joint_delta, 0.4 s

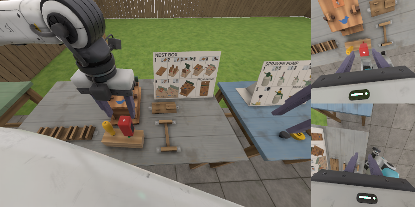R joints 131 59 -108 116 -63 98 127, 369 -264 327, 0 0 -100, -95 -32 0, 40. L joints 111 56 -90 136 -70 93 95, 295 194 258, 0 0 -100, 24 -97 0, 70. Torso joints 381. Base. Head 17 52. Camera 142 22 564, 59 18 -78, 29 -96 0

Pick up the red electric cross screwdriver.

R500501500500500500500500 L501493504507510496514500 E500500
